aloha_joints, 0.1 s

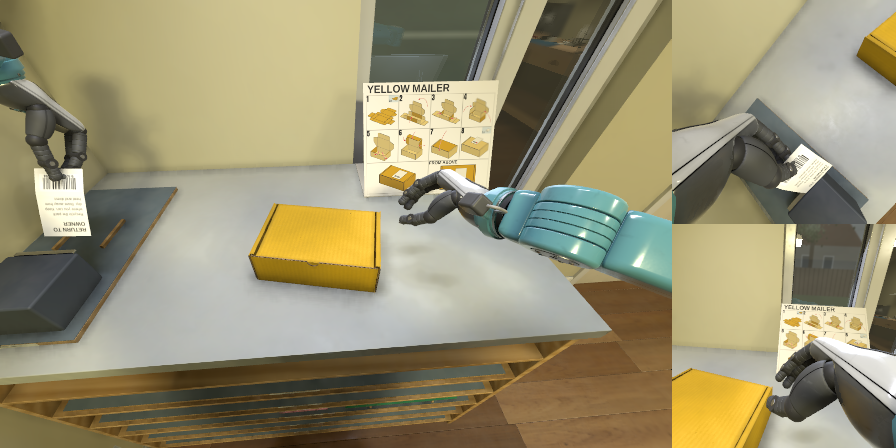R joints 89 43 -80 121 38 -49 100, 535 -15 1028, 13 67 -73, 97 4 22, 23, tips 15 28 124, 21 66 125, 4 66 125. L joints 114 73 -77 68 83 -115 5, 411 556 1088, -58 -12 -81, -79 -16 59, 0, tips 15 -41 123, 20 -52 124, 3 -51 125. Torso joints 255. Base. Head 14 43. Camera 170 21 1315, 71 18 -68, 25 -97 0
[1.986, 1.273, -1.335, 1.181, 1.452, -2.015, 0.091, 0.00, 0.015, -0.041, 0.123, 0.020, -0.052, 0.124, 0.003, -0.051, 0.125, 1.550, 0.746, -1.400, 2.103, 0.659, -0.856, 1.751, 0.24, 0.015, 0.028, 0.124, 0.021, 0.066, 0.125, 0.004, 0.066, 0.125, 0.255, 0.000, 0.000, 0.000, 0.251, 0.748]

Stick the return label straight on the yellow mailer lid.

[1.958, 1.252, -1.319, 1.271, 1.497, -2.021, 0.202, 0.00, 0.016, -0.051, 0.120, 0.020, -0.046, 0.122, 0.004, -0.047, 0.123, 1.528, 0.709, -1.399, 2.127, 0.604, -0.874, 1.765, 0.17, 0.016, 0.035, 0.122, 0.021, 0.061, 0.124, 0.004, 0.063, 0.124, 0.255, 0.000, 0.000, 0.000, 0.252, 0.748]
